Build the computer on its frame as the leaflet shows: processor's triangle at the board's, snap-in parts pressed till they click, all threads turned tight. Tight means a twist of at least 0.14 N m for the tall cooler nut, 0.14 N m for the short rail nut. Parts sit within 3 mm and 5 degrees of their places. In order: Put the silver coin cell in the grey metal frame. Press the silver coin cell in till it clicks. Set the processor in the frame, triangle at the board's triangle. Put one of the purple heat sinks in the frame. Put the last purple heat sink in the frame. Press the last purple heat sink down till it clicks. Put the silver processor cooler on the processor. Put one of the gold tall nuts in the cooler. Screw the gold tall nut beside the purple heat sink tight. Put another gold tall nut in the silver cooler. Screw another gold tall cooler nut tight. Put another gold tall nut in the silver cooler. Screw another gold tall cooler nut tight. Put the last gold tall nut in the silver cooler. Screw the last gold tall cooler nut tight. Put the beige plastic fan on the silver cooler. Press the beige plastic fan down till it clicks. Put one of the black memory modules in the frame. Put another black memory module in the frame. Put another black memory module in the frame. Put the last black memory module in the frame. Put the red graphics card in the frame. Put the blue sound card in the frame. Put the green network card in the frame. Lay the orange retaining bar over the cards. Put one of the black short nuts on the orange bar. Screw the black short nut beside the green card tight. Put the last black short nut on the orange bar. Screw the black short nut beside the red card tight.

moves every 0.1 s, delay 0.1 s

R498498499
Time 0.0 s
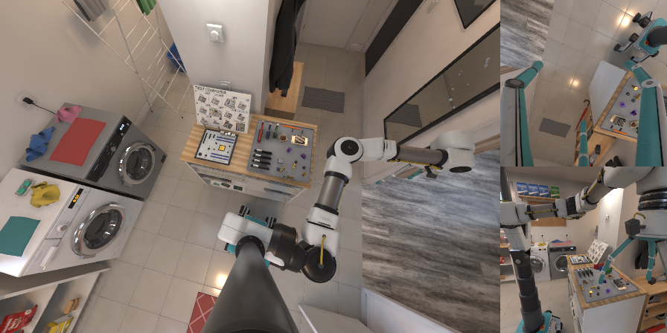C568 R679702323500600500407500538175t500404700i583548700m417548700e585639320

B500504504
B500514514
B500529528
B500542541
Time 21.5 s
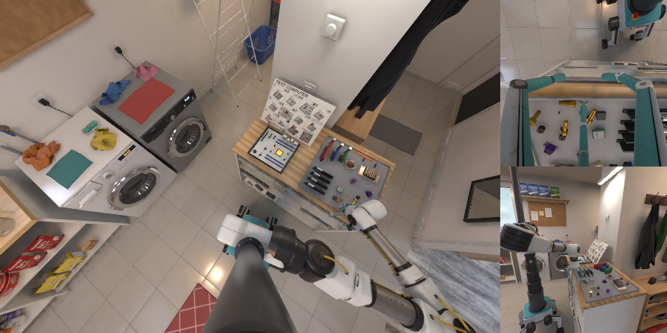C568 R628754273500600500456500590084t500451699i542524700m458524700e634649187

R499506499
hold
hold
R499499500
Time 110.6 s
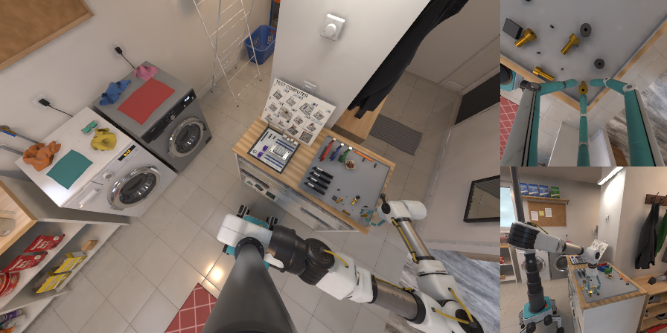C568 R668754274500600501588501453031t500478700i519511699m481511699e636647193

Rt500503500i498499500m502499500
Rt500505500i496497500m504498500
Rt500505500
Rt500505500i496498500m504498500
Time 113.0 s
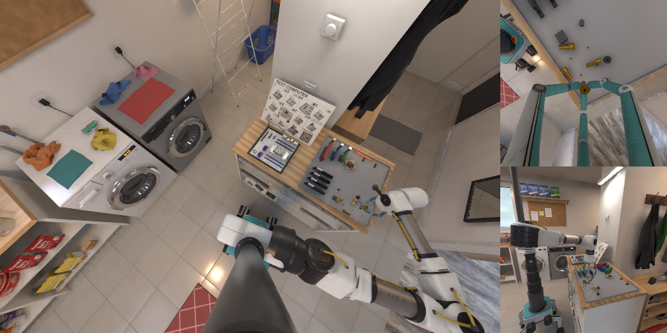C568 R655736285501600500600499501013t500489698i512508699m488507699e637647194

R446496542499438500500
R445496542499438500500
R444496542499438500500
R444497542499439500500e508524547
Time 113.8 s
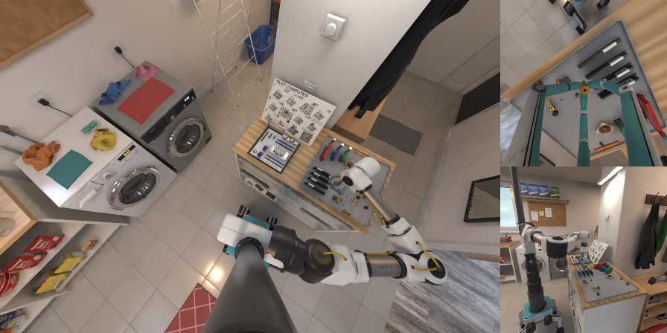C568 R618734314502600499505501600014t500488698i512507699m488508699e644664225

R445497542499438500500
R445496542499438500500i481494493m516489493
R445497542499438500500
R445496542499439500500i480496494m515487493e481508561
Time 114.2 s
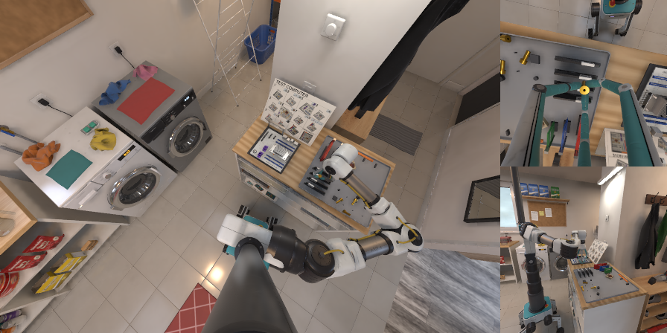C568 R600734329502600499435502576013t500488699i512504698m489510699e641672247

R445496542499439500500e478504560
R445496542499438500500
R445497541499438500500
R445496541499438500500e468495557
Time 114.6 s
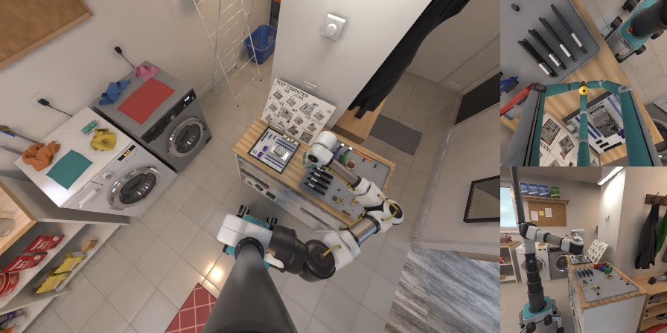C568 R581733344502600499401502511013t500488699i511506699m487508699e634675270

R445496541498438500500e468482555
R445496542498438500500i483495493e465480553
R446496542499438500500e461484550
R446497542499438501500e457490546
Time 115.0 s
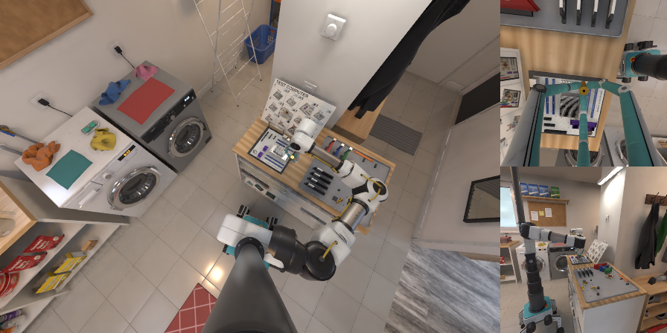C568 R563732359503600498420501440013t500488699i510507699m486507699e622670290

R447497541499438501500
R451498537498439501500
R456501532499442501500i484494494m520491492
R464506527499456501500
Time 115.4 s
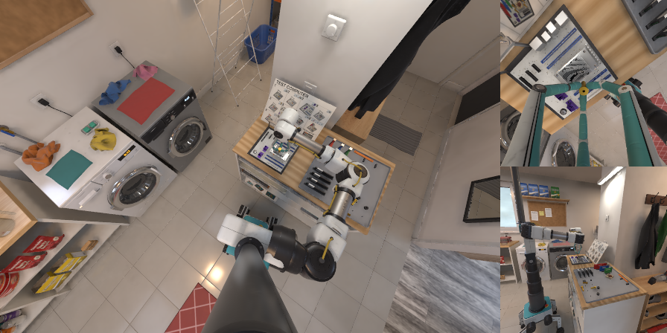C568 R546732373504600497482498402013t500488699i509507698m486507699e607667306

R471512521500471500500
R481518513500486500500
R490520506501494500500
R497515501
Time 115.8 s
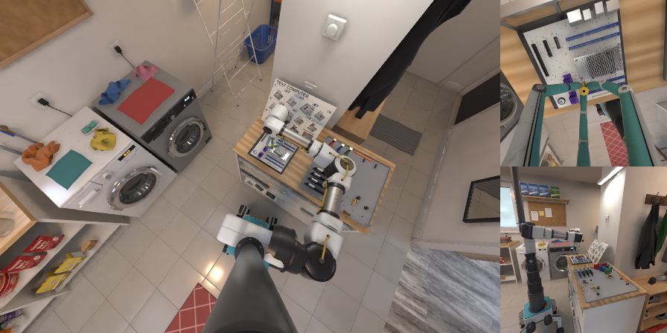C568 R537737380504600497516496401013t500489699i510507698m486508699e596667313

hold
R499501499
hold
hold
R500500500500500501500
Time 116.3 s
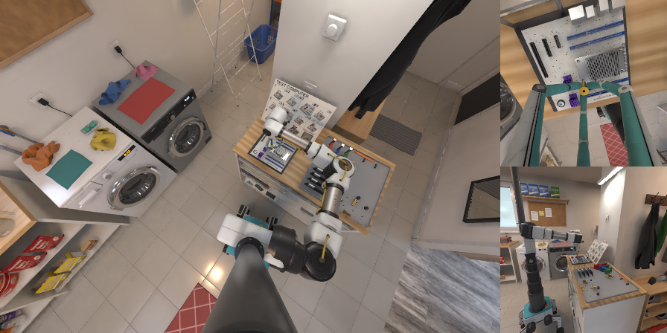C568 R537740380504600498517497401013t500489699i510507698m486508699e595670313

R502502500499500503500
R503503500499500505500
R502504499
R500504499
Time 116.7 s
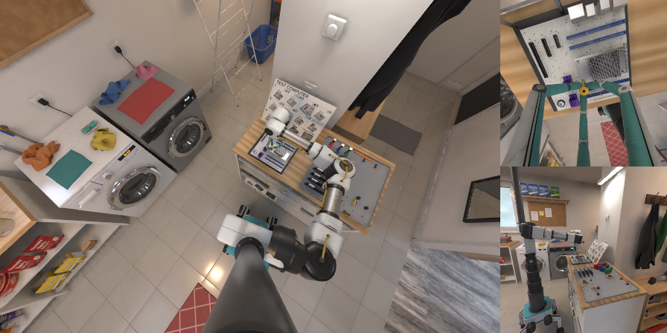C568 R538741381500600497517497401013t500489699i510507698m486508699e596670312

R498503499
R498502500
R499502500
R499502499
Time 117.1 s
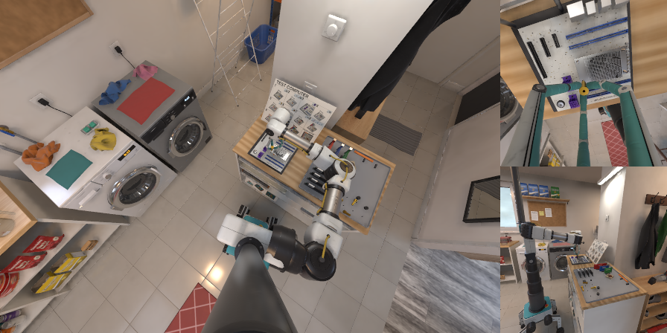C568 R538743381499600497517497401013t500489699i510507698m486508699e597672312

R498503498501500500500t499509497i485494494m521490491
R497504497502500499500
R497506497502500499500
R500498500500500500500
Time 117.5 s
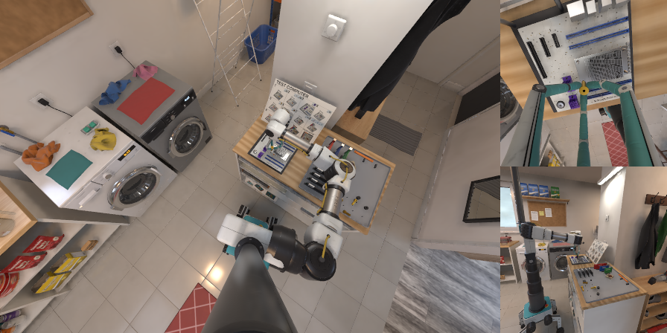C568 R537744380500600499517499401013t500488699i510506698m487508699e597672311

hold
hold
hold
hold
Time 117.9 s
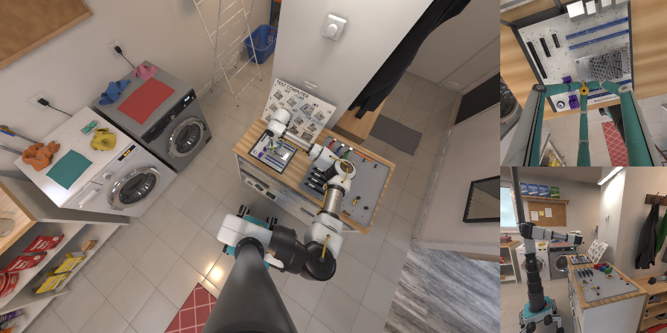C568 R538743381499600498517498401013t500488699i511506699m487508699e597672311

hold
R499494499
R499489499501500499500t499509497i484496494m520489491
R499489499
hold
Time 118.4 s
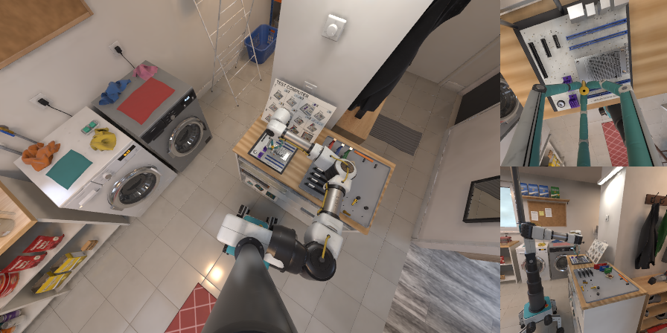C568 R538741381500600499517499401013t500488699i511507699m487508699e597671311

hold
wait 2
R497501499
R497504499499501499500
R497505499
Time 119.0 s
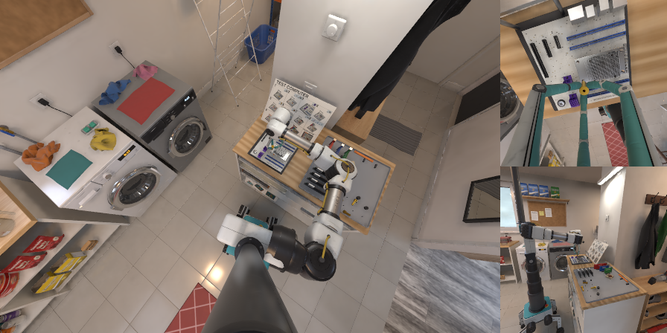C568 R538740381500600499517499401013t500488699i511507699m487508699e598671311

R497505499
R498503499
R498503499
R499502500
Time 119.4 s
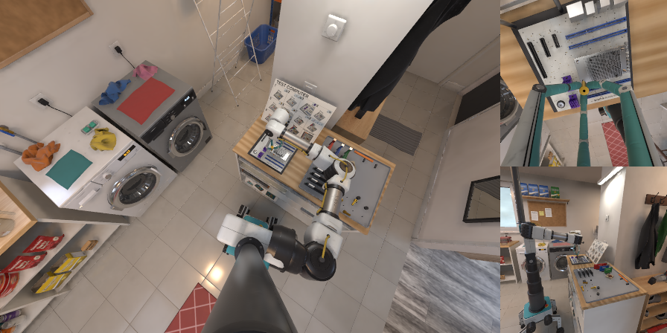C568 R537743380501600498516498401013t500488699i511507699m487508699e597672312

R499502500
R499502499
R499503498501500500500
R499504498
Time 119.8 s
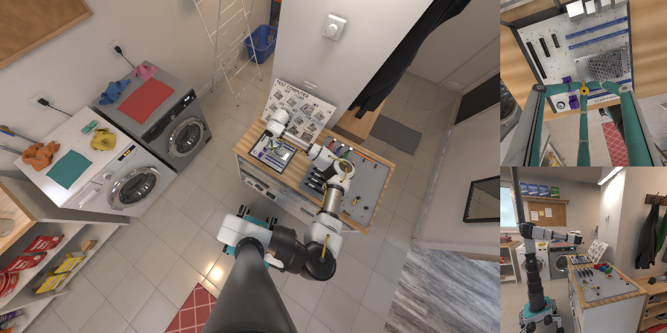C568 R537744380501600498516498401013t500488699i511507699m487508699e596672312

R499504498502500500500
R498503498
R498502499t499509498i484497495m520488491
hold
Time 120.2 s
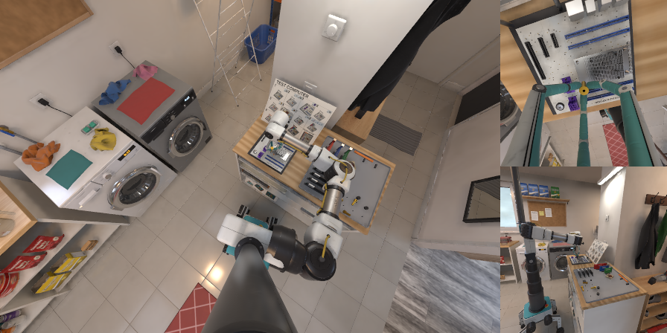C568 R537745380501600500516500401013t500488699i510507698m487507699e597673311

hold
hold
R499500499500521500500t499510496i483496494
R499499499500543500500t499511496m521488490
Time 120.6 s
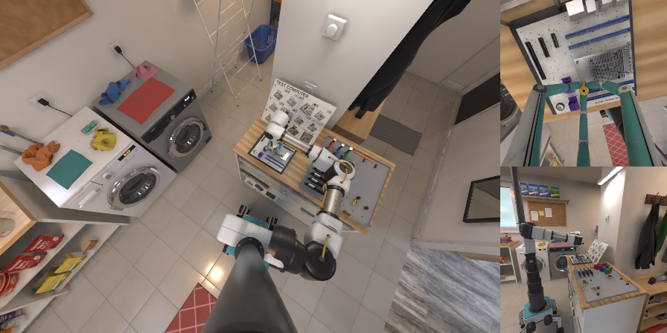C568 R537745380501600500515500401013t500488699i510507699m487507699e597673311

R499499499500559500500
R498499499500563500500
R498498499500563500500
R498498499501563500500e498509498
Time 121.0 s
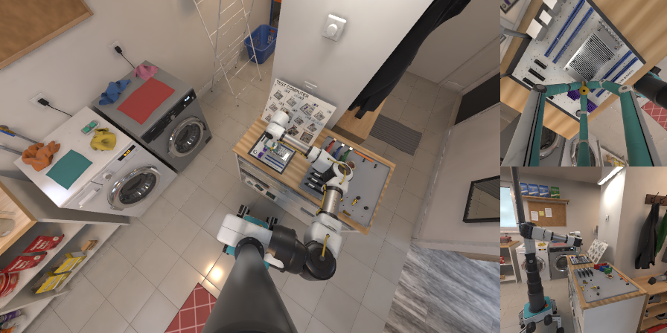C568 R537745380500600500450500414013t500488699i511507699m487508698e597677310

R498498500501564500500
R498498500501564500500
R498497500500564500500
R498497501500564500500t499510497i482496494m521486490
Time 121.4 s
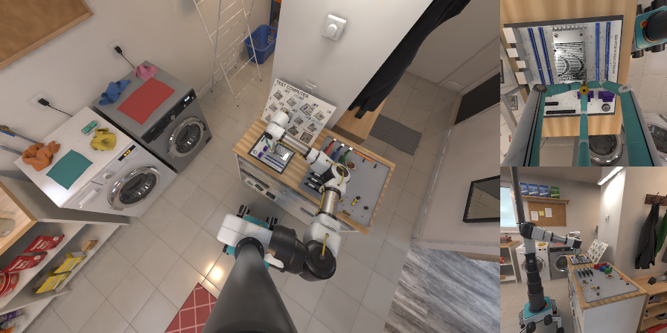C568 R537746380501600500404501473013t500489699i511507699m488508698e596681310

R498497501500564500500
R498497501501564500500
R499496501501564500500e497509498
R499496501501564500500e502498500
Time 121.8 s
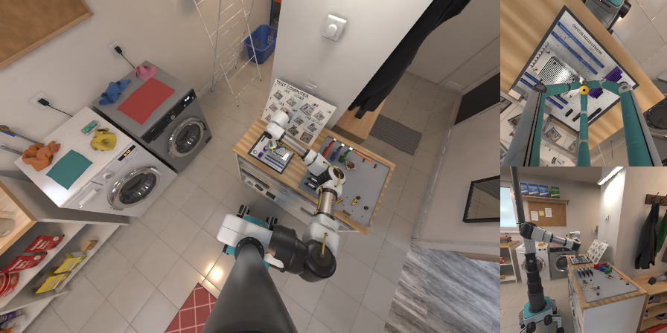C568 R537745380500600499412501548013t500488699i512506699m488508698e593686309

R499496501501564500500t499511496i481498494m521485490e502498500
R499496501501564500500e502495501
R500496501501564500500e502497500
R500496501501564500500m520487491
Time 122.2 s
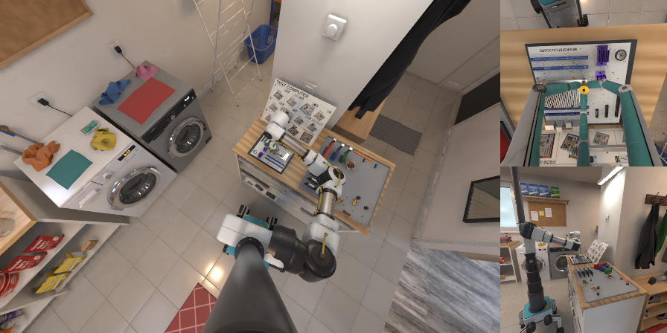C568 R537745380500600500471500596013t500488699i511506699m488507698e593686309

R500496501501564500500e501499500
R500496501501564500500e501497501
R501496501500564500500e499500501
R501496501500564500500e500499501
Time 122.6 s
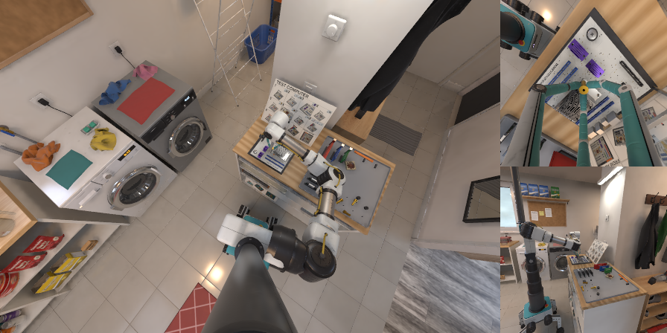C568 R537745380500600500546500589013t500488699i511506699m488507699e594686309

R501497501500564500500e501498501
R501496500501564499500t499508497i486498495m515490493
R501496500501564499500t500503499i496500499m505497498
R501497499500556499500t500500499i501500500m500501500
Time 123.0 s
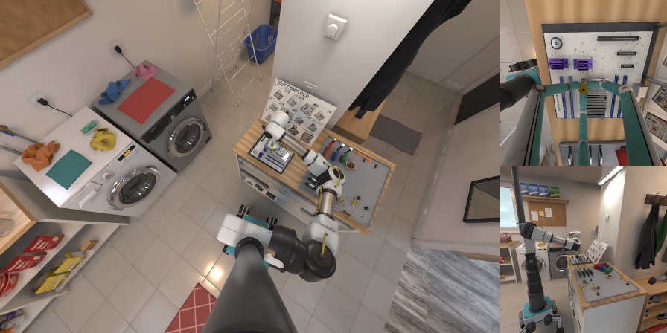C568 R537745380500600500595500532014t500487699i511506699m487506699e594686308

R500497499500519500500t500499500i501501500m499501500e498501500
R499498499500477500500t500499500i501501500m498501500
R500498500500446500500t500499500i501501500m498501500
R499499499500434499500t500495500i505503500m495503500
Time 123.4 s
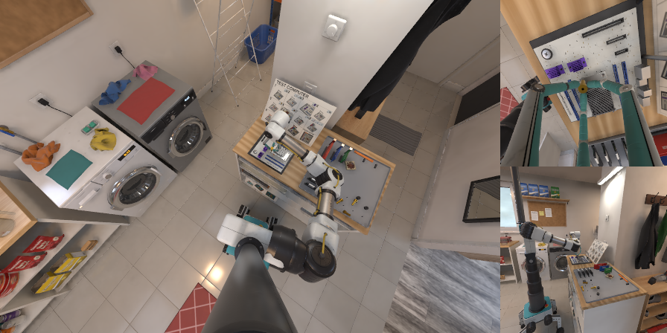C568 R537745380500600500598500518019t500484700i513507699m486508699e593688308

R499499500500432499500t500494499m497502500
R498499499500431500500t500496500e507483503
R499499500500431500500t500499500i502501500
R499499499500431500500
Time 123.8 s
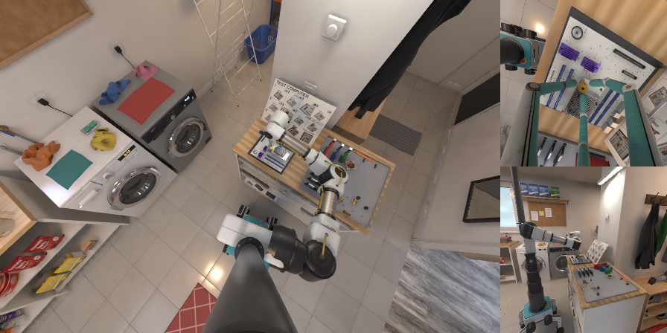C568 R537745380500600500553500585029t500478699i518510699m482510699e595683309

R499499499500432500500m499501501
R498499499499432500500
R499498500500431500500e503486503
R498499500500431500500
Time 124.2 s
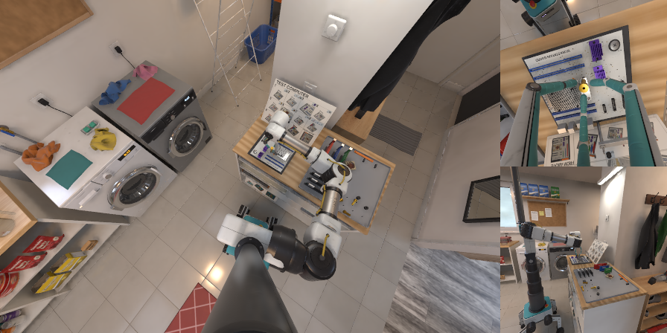C568 R537745380500600500474500596031t500478699i519511699m481511700e597678310

R499499499500431500500
R499499499500431499500
R499499499500431499500
R499499500500431499500e502488502
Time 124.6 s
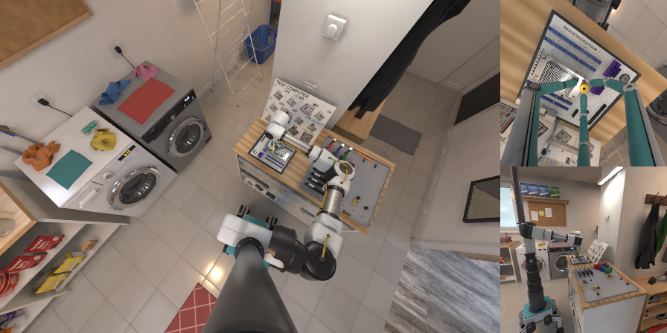C568 R537745380500600500411500545031t500478699i519511699m481511700e598674311

R499499499500431500500
R499499499500432500500
R499498499500432500500
R498499499500431499500
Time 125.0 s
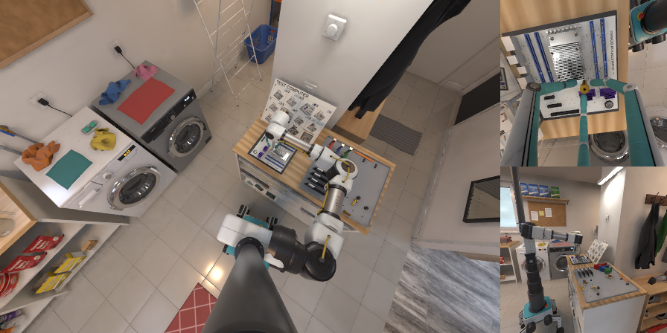C568 R537745380500600500407500464031t500478699i519511699m481511700e598670311

R498499499500431499500e500490502
R498499499500431499500
R499498500500431500500
R499499499500431500500t500502500i498499500m503498500
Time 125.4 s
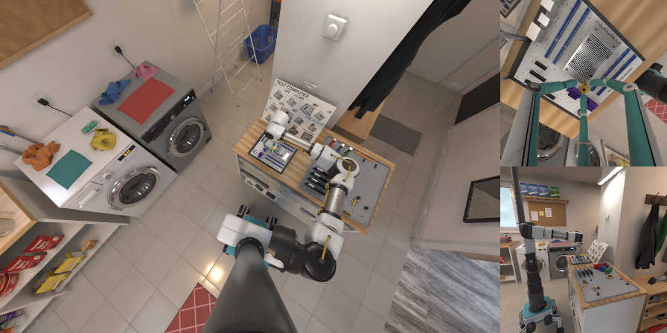C568 R537745380500600500464500407031t500478699i519511699m481511700e598667312

R499499500500431500500t500504500i496498500m505497500
R499499500500435499500t500504500m505497500e500492501
R499499500500455499500t500504500i496498500m505497500
R499499499500477500500t500504500i496498500m501499499
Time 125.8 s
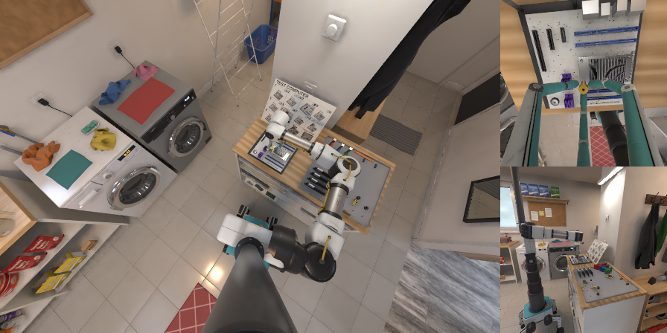C568 R537745380500600500542500409022t500482699i515509699m485508700e599665312

R499499499t500504500i496498500m501500499
Rt500504500i496498500
Rt500499500i496497500
R499499499500504500500t500505498i494496497m508496497
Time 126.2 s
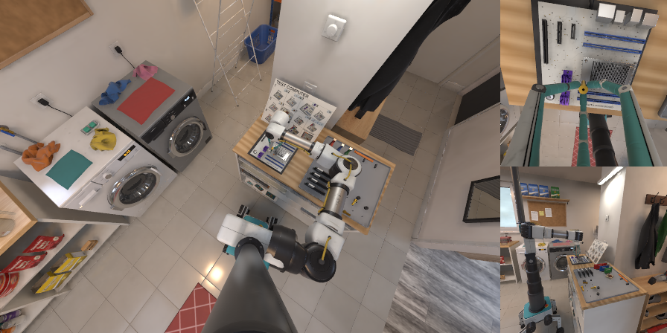C568 R537745380500600500553500415017t500486700i512507700m485508700e599664312

R498499499500523500500t500511496i488492494m515492495
R498499499500545500500m514492495
R498499499500561500500i488494495m512492495
R498499499500567500500i487494495e499505500
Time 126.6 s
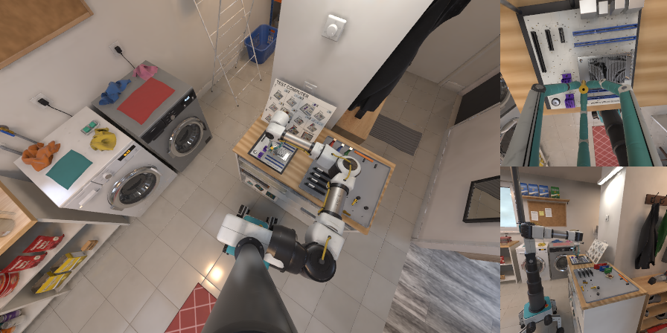C568 R537745380500600500522500403015t500487699i512506699m487508699e599665312

R498498499500568500500t500511496i484493494m513491495
R498498499500568500500t500513496i482492493m514490494
R498499499500568500500t500514495i480490492m516488493
R498499499500569500500
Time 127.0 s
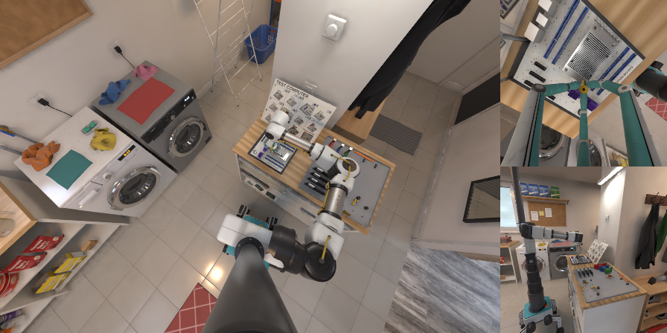C568 R537745380500600500444500417014t500487699i511506699m487507699e599667311

R498498499500569500500m517490493e498507500
R498498499500569500500
R498499500500569500500
R498499500500569500500
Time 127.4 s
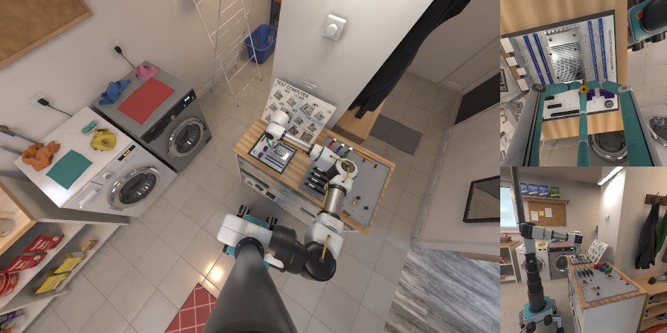C568 R537745380500600500401500486014t500487699i511506699m487506699e598670311

R498498500500568500500e498509499
R498498500500568500500
R498499500500568500500
R499499500500569500500
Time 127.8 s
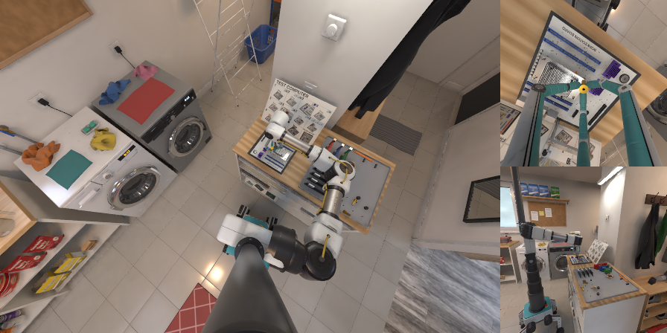C568 R537745380500600500423500563014t500487699i511506699m487506699e597674311

R499498500500569500500e498510498
R499499500500569500500
R499498500500569500500
R499499500501569499500
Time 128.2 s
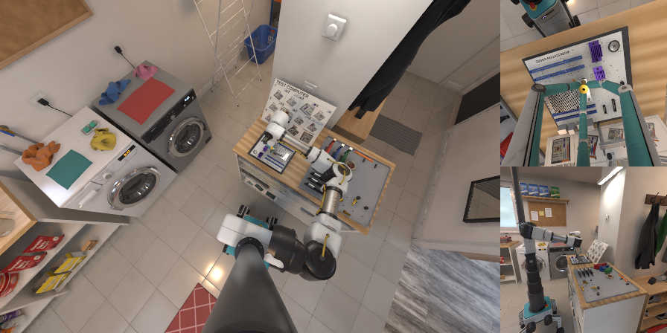C568 R537745380500600500495500600014t500487699i511506699m488506699e596678310

R499499500500569499500e496511498
R499499500500568500500
R499498499500568500500
R499499499501569500500t500510497i485493494m513494496
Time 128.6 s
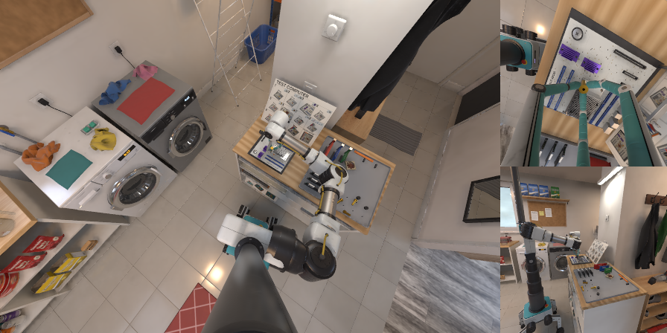C568 R537745380500600500570500571014t500487699i511506699m487506699e595682310

R499499499501569500500t500503499i495497498m504498499
R499499499500561500500t500499500i501500500m499500500
R499499499500522500500t500499500i501501500e498503500
R499499499500478499500t500499500i501502500m498500500
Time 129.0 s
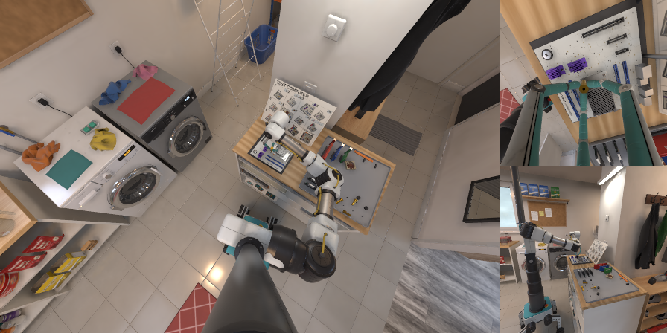C568 R537745380500600500600500502017t500485699i513506699m486507699e592688308

R499499499500446499500t500498500i501502500m498501500
R499499499500435499500t500495500i504503500m496503500
R499499500500432500500t500495500i504502500m497503500e507483503
R499499500500432500500i503502500
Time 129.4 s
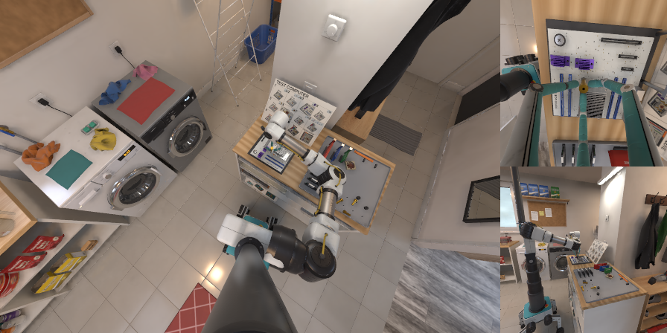C568 R537745380501600500582499557025t500481699i516509699m483509699e594685309

R499498499500431500500
R499499499499431500500
R498499499499431500500t500499500
R498499499500431500500m499501500e504485503
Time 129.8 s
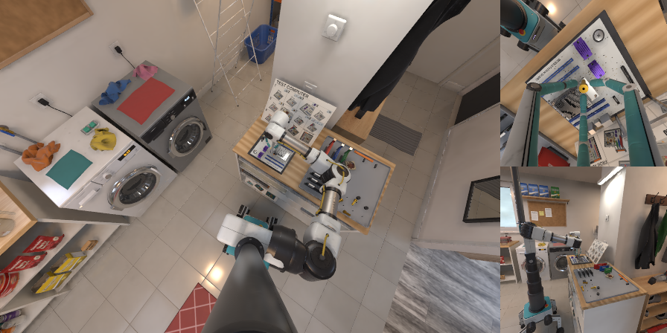C568 R537745380500600500513500599029t500479699i518511699m482510699e596680310

R499498500500431500500
R499499499500431500500
R499499499500432499500
R498500499500432499500
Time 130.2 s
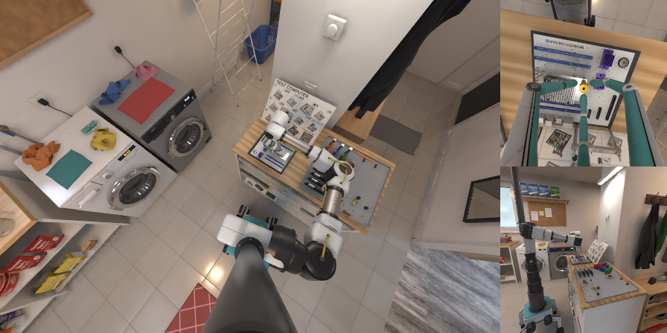C568 R537745380500600500435500576030t500478699i518511699m481511699e597675310

R499498500500431500500
R499499500500431500500e502488502
R499499499500431500500
R499499499500431499500
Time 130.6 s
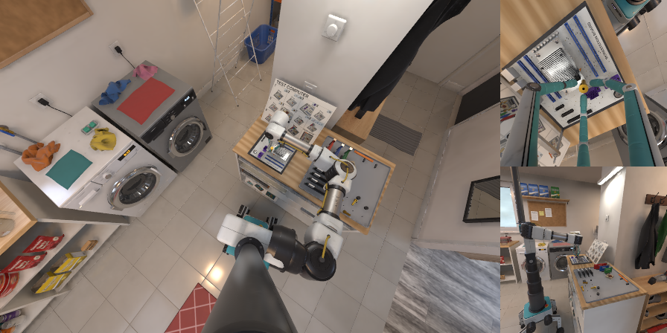C568 R537745380500600500400500503030t500478699i518511699m481511699e598672311

R499498499500431499500
R498499499500431500500
R498499499500431500500e501491501
R499499500500432500500
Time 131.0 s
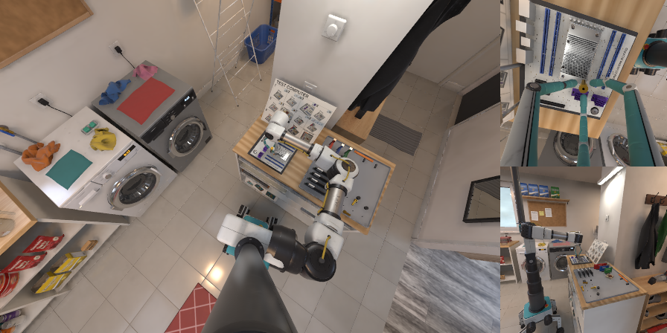C568 R537745380500600500431500428030t500478699i518511699m481511699e598669311

R499498500500432499500
R499499499500431499500t500502500i498499500m502499500
R499499499500431500500t500504500i496497500m504498500
R499499499500435500500e501493501
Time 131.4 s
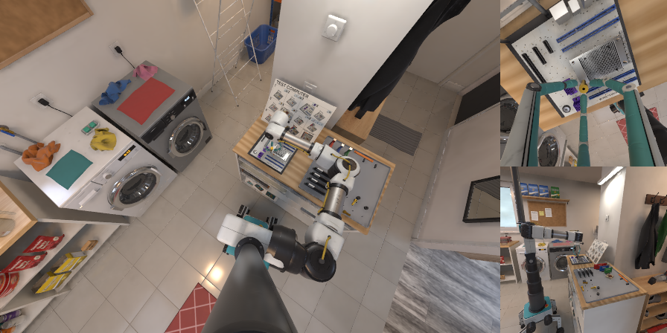C568 R537745380500600500507500400027t500480699i517510699m482510699e598666312

R499499499500455500500t500504500i496498500m504498500
R498499500500476500500t500504500i496498500m504498500
Rt500504500i496498500m504498500
Rt500504500i500500499m504498500
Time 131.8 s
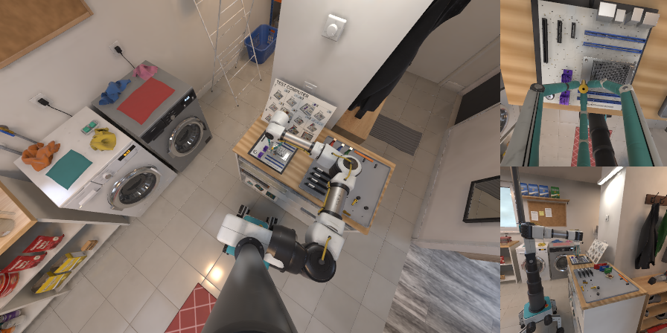C568 R537745380500600500554500416017t500485699i513508700m487508699e599664312

Rt500502499i496497498m503498499
R499499499500504500500t500506497i488493495m509494496
R499499499500524500500t500509496i484491494m513492494
R499499499500546500500t500509497i485492495
